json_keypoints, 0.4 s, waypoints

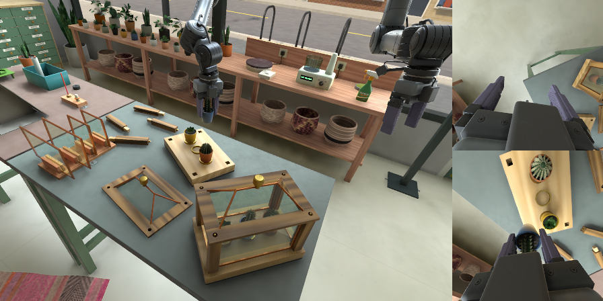R 138 -355 164, 0 0 -100, 37 -93 0, 48. L 421 159 296, 15 6 -99, 35 -94 0, 94. Base. Camera 937 -380 607, -78 11 -61, 8 99 8
{"right": {"points": [137.7, -355.5, 283.5, 125.7, -323.3, 163.6, 150.7, -386.9, 163.5]}, "left": {"points": [402.7, 152.0, 414.8, 441.4, 105.7, 296.5, 401.1, 212.3, 296.5]}, "base": [0.0, 0.0, 0.000]}

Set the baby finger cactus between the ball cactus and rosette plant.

{"right": {"points": [184.9, -377.3, 288.8, 182.5, -344.2, 168.8, 189.4, -410.2, 168.8]}, "left": {"points": [402.5, 151.8, 414.8, 441.2, 105.5, 296.5, 400.8, 212.1, 296.5]}, "base": [-0.2, 0.0, 0.000]}
